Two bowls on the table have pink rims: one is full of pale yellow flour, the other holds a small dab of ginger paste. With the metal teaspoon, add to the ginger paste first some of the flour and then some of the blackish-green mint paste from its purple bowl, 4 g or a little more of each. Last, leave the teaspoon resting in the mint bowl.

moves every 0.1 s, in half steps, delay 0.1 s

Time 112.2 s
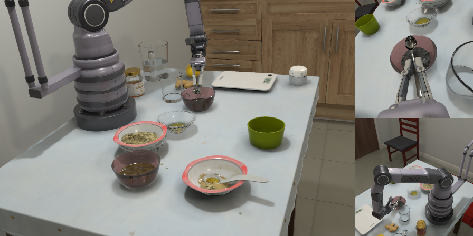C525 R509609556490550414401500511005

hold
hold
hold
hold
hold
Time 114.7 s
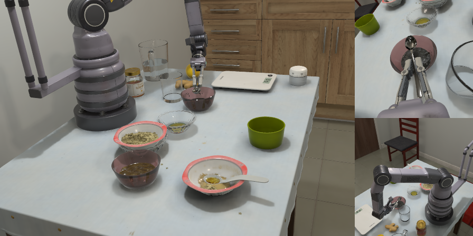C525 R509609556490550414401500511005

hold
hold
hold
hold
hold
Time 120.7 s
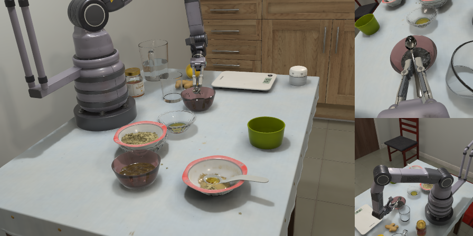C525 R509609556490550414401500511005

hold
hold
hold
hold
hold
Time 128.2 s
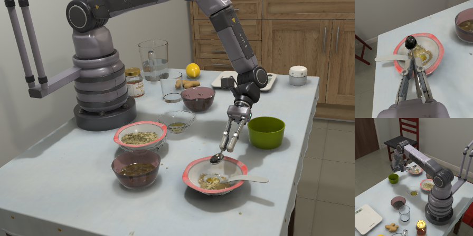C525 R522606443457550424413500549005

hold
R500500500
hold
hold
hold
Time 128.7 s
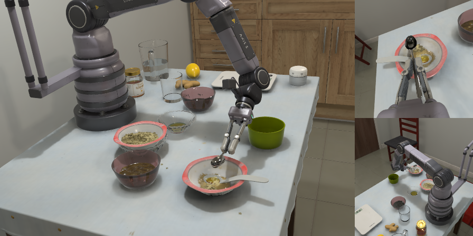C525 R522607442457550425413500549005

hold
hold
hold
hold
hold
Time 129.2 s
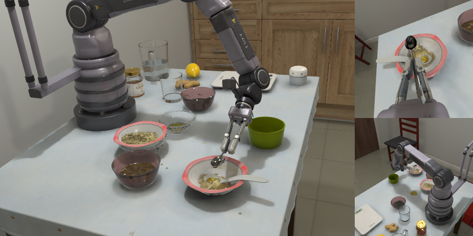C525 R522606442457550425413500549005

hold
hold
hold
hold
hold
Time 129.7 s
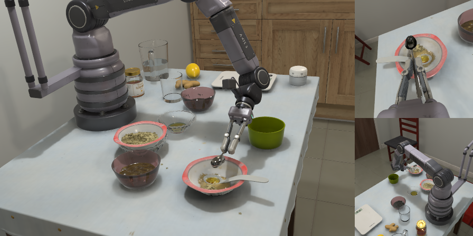C525 R522606442457550425413500549005

hold
hold
hold
hold
hold
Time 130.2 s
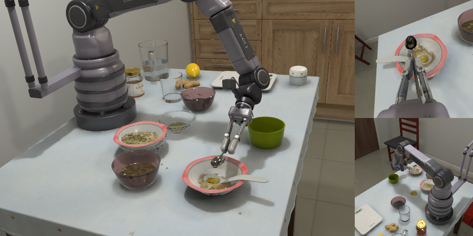C525 R522606442457550425413500549005

hold
hold
hold
hold
hold
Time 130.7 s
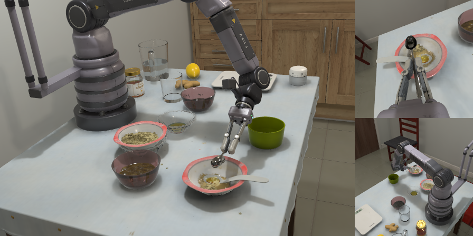C525 R522606442457550425413500549005

hold
hold
hold
hold
hold
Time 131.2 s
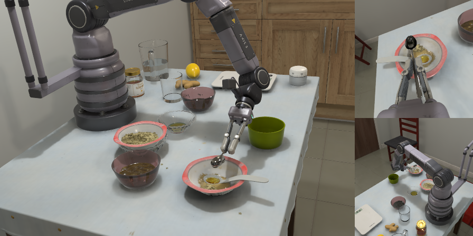C525 R522606442457550425413500549005

hold
hold
hold
hold
hold
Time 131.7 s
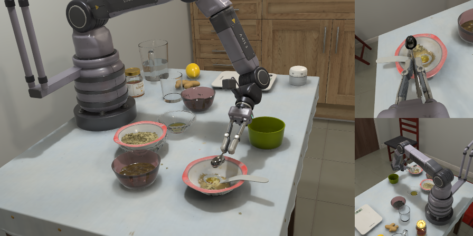C525 R522606442457550425413500549005

hold
hold
hold
hold
hold
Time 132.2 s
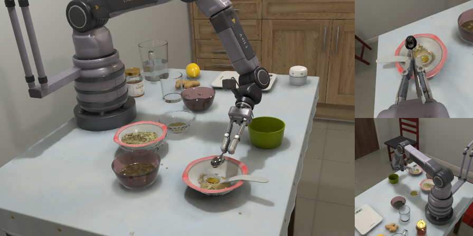C525 R522606442457550425413500549005

hold
hold
hold
hold
hold
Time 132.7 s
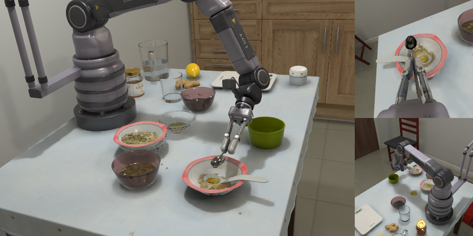C525 R522606442457550425413500549005

hold
hold
hold
hold
hold
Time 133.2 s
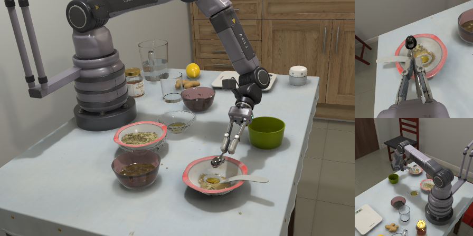C525 R522606442457550425413500549005

hold
hold
hold
hold
hold
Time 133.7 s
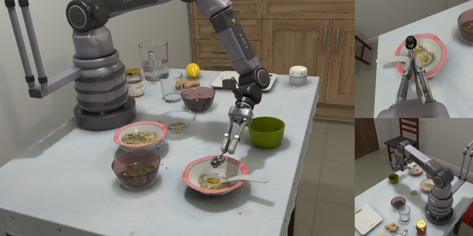C525 R522606442457550425413500549005

hold
hold
hold
hold
hold
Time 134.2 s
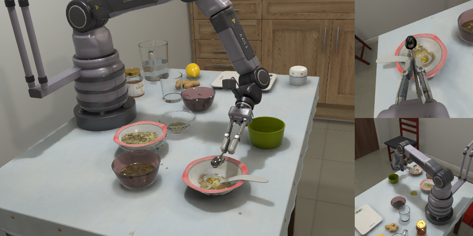C525 R522606442457550425413500549005

hold
hold
hold
hold
hold
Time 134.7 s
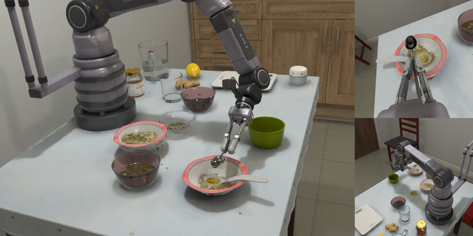C525 R522606442457550425413500549005

hold
hold
hold
hold
hold
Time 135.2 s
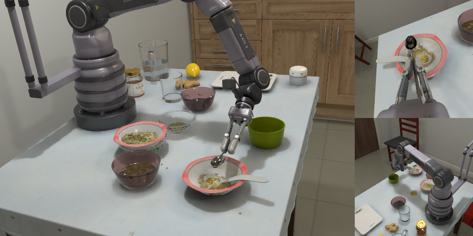C525 R522606442457550425413500549005

hold
hold
hold
hold
hold
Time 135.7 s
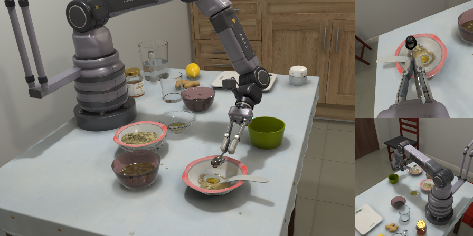C525 R522606442457550425413500549005

hold
hold
hold
hold
hold
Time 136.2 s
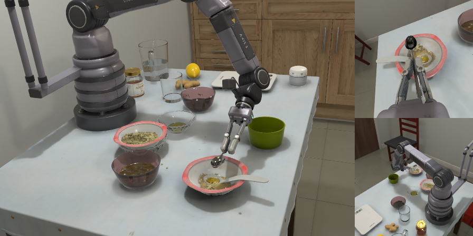C525 R522606442457550425413500549005

hold
hold
hold
hold
hold
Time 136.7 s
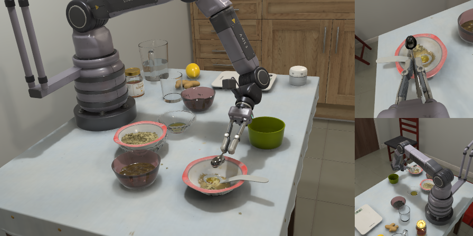C525 R522606442457550425413500549005

hold
hold
hold
hold
hold
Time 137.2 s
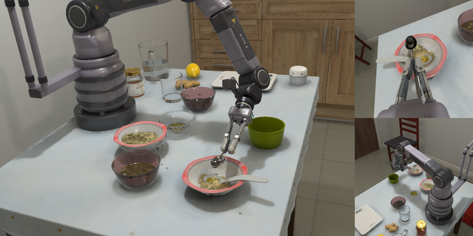C525 R522606442457550425413500549005

hold
hold
hold
hold
hold
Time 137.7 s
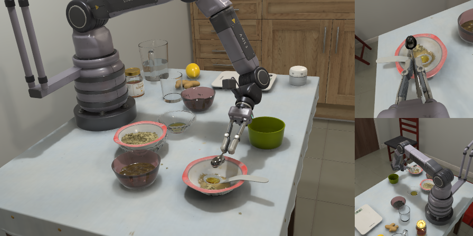C525 R522606442457550425413500549005

hold
hold
hold
hold
hold
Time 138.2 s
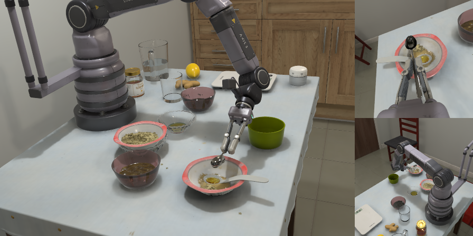C525 R522606442457550425413500549005

hold
hold
hold
hold
hold
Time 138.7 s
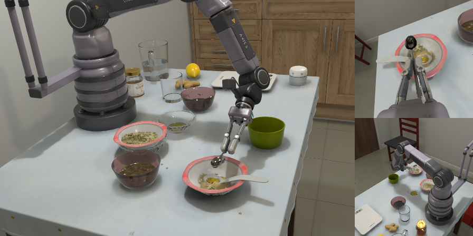C525 R522606442457550425413500549005

hold
hold
hold
hold
hold
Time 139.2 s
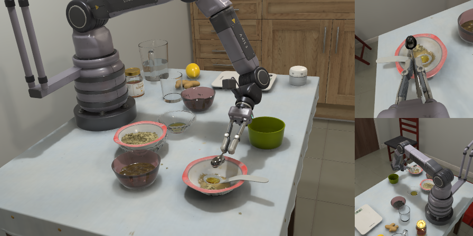C525 R522606442457550425413500549005

hold
hold
hold
hold
hold
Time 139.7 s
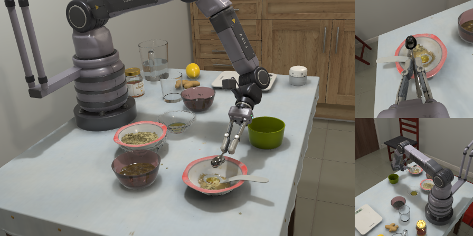C525 R522606442457550425413500549005

hold
hold
hold
hold
hold
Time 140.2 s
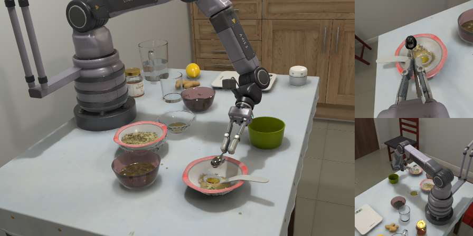C525 R522606442457550425413500549005

hold
hold
hold
hold
hold
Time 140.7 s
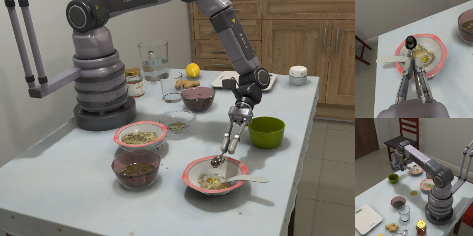C525 R522606442457550425413500549005

hold
hold
hold
hold
hold
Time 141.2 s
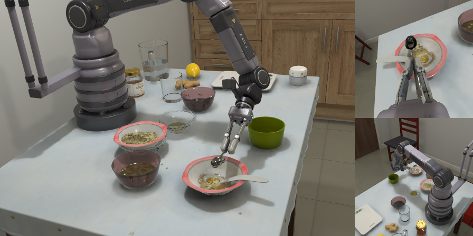C525 R522606442457550425413500549005

hold
hold
hold
hold
hold
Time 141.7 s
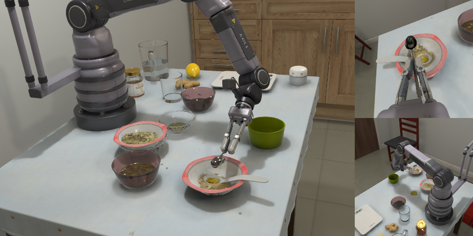C525 R522606442457550425413500549005

hold
hold
hold
hold
hold
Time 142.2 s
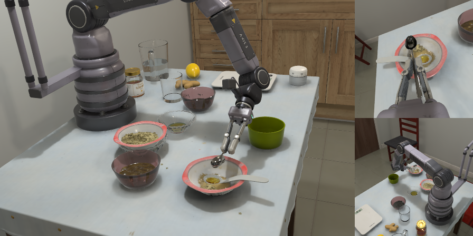C525 R522606442457550425413500549005

hold
hold
hold
hold
hold
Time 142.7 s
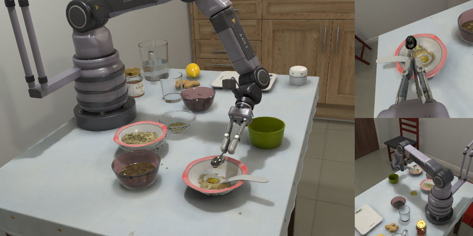C525 R522606442457550425413500549005

hold
hold
hold
hold
hold
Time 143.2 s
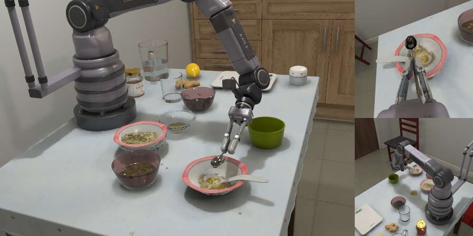C525 R522606442457550425413500549005

hold
hold
hold
hold
hold
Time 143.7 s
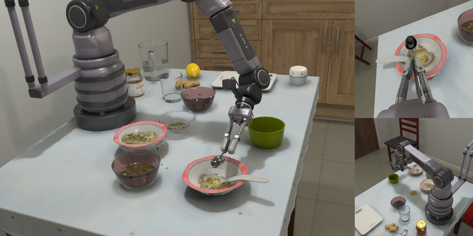C525 R522606442457550425413500549005

hold
hold
hold
hold
hold
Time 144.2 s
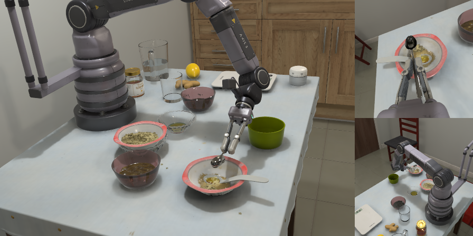C525 R522606442457550425413500549005

hold
hold
hold
R503498499509504496500
R504494497523508492500
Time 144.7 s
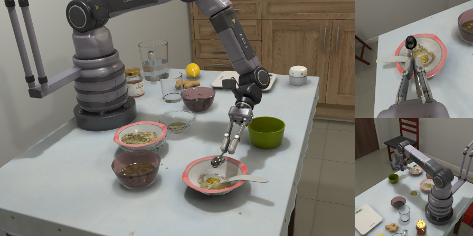C525 R522606442457550425413500549005

R501488494537510486500
R500486491547510480500
R494482485556506472500
R490478481562504466500
R486478476560504462500
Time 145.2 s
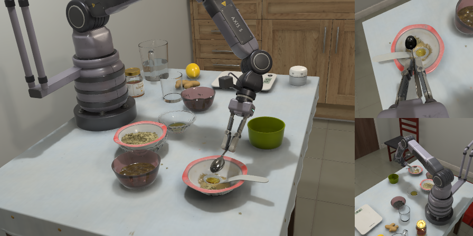C525 R521603439465583456417493555005

R483480473554506459500
R481482469553508461500
R479484463555508462500
R474488463555502462500
R471488461553498458500
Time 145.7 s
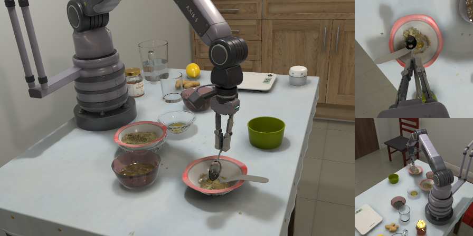C525 R517599432494600501418494557005

R474492468542494461500
R477496476532490467500
R484500487519490478500
R493500496507494490500
R503498504498500504500
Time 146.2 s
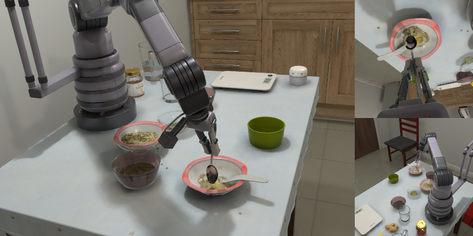C525 R511596424523591536414501552005

R509498509489504512500
R516496516476504523500
R522494523465504531500
R526496532455500537500
R525498538448496538500
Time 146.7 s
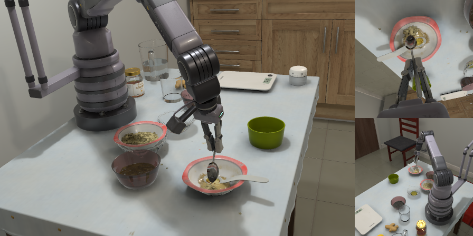C525 R514596428510597521415497553005

R523498545446492537500
R521498553451490532500
R516492570458492527500
R511488593465494522500
R506490615474496518500
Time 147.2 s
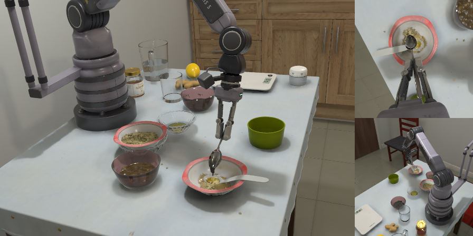C525 R519595444478593472413494549005

R502494631482498513500
R500498639487500507500
R499502640490500501500
R499504640494500499500
R497502640
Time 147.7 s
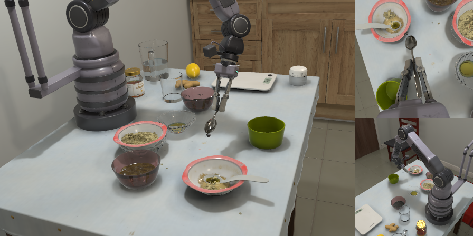C525 R519594476472586458413494548005

R497502640499502497500
R497502640499500497500
R497500640
R498500638503498499500
R497498640505496498500
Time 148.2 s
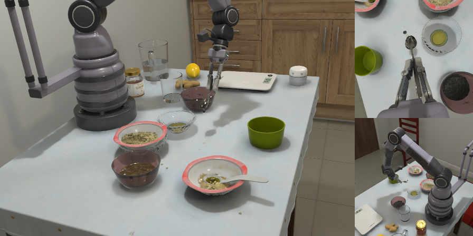C525 R518594513474586456412497547005

R493496638507494495500
R491496629514492492500
R491498621521492486500
R493506596526498485500
R494518565531502485500
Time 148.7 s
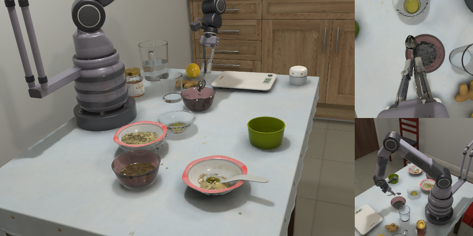C525 R515593551484592465409500541005

R494534531530502487500
R496542507526502489500
R497536496518502492500
R498528495511500492500
R497530494
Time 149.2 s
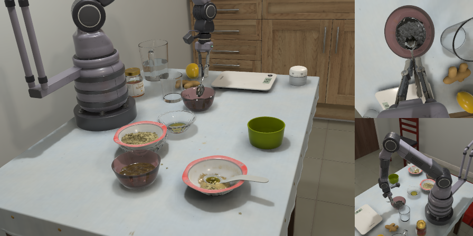C525 R514601556492599485410499543005

R497532494502500501500
R498526495496500503500
R498518492488500505500
R492522482469500515500
R488526473449500527500
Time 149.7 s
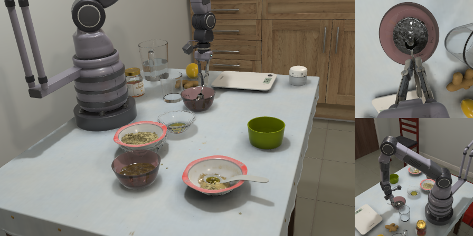C525 R513608555492598484409499543005

R492508482435500531500
R498484499431500531500
R502478513435496528500
R505484516444494524500
R505490503462498516500
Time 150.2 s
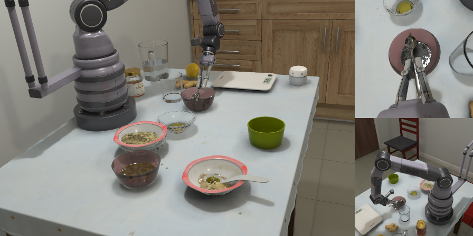C525 R512608553469566432409500541005

R503494481481504510500
R505494457490506506500
R504492438490504506500
R506492419490504506500
R507492404491502504500
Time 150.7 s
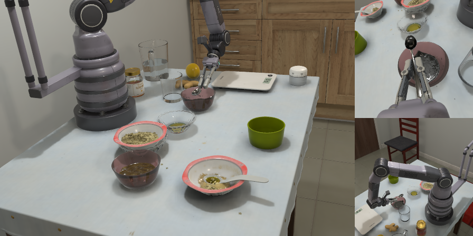C525 R514606545463552423410500543005

R507494390494502503500
R508498386496504503500
R509500384
R509500384500502500500
R508500386500502500500
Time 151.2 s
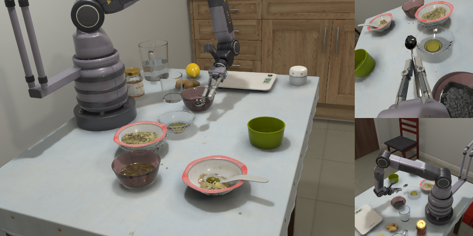C525 R516605517459547422411499546005

R509498384498502499500
R508500386498502499500
R509500384500502500500
R507500383
R506498385
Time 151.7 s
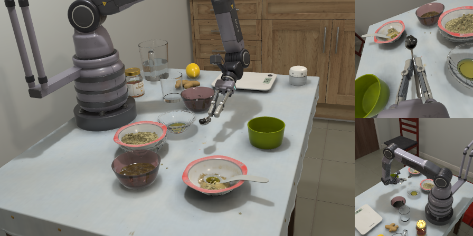C525 R518605486457547423413499549005

R507500387498500499500
R507500392
R507500399501500498500
R507500408502500496500
R504502425
